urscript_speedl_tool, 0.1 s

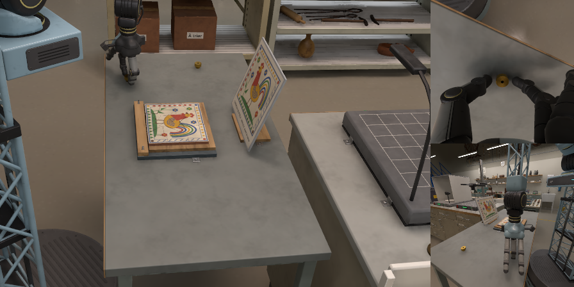R -258 986 1795, -3 100 5, -48 -6 88, 42, tips 0 -34 176, 30 125 157, 0 31 178, -30 125 157. Base. Camera 1013, 4 58 81, 100 -7 0

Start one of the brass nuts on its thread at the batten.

speedl(in_tool([0.000, 0.000, 0.000, 0.00, 0.00, 0.00]), a=5)
rq_move(216)
set_thumb([0.000, 0.054, 0.000])
set_index([0.000, 0.019, -0.005])
set_middle([0.000, -0.047, 0.000])
set_ring([0.000, 0.009, -0.019])
set_base([0.000, 0.000, 0.00])
